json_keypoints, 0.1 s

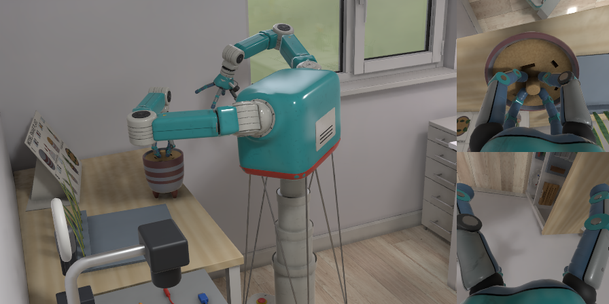R 418 -195 256, 35 9 -93, 89 27 37, 126, tips 0 -94 107, 94 0 109, 0 95 109, -95 0 109. L 429 199 172, 2 4 -100, -100 9 -2, 28, tips 0 21 122, 20 0 122, 0 -20 122, -21 0 123. Base. Camera -779 1820 920, 47 -81 -35, -88 -48 -5
{"right": {"points": [375.6, -205.9, 367.7, 353.1, -214.8, 229.3, 483.2, -175.2, 282.8], "thumb": [0.0, -94.4, 107.5], "index": [94.0, 0.0, 109.4], "middle": [0.0, 95.4, 108.7], "ring": [-95.4, 0.0, 108.7]}, "left": {"points": [426.6, 194.6, 291.8, 405.0, 201.3, 171.5, 452.6, 196.9, 172.2], "thumb": [0.0, 20.8, 122.2], "index": [20.2, 0.0, 122.3], "middle": [0.0, -20.5, 122.4], "ring": [-20.8, 0.0, 122.9]}, "base": [0.0, 0.0, 0.000]}

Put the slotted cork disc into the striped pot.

{"right": {"points": [375.3, -205.9, 367.7, 352.9, -214.8, 229.3, 483.0, -175.2, 282.9], "thumb": [0.0, -94.9, 107.6], "index": [95.4, 0.0, 108.4], "middle": [0.0, 94.9, 108.8], "ring": [-94.9, 0.0, 108.3]}, "left": {"points": [426.5, 194.6, 291.9, 401.0, 201.6, 171.5, 456.6, 196.4, 172.4], "thumb": [0.0, 24.8, 122.9], "index": [24.7, 0.0, 122.3], "middle": [0.0, -24.5, 123.4], "ring": [-24.9, 0.0, 122.6]}, "base": [0.1, 0.0, 0.000]}
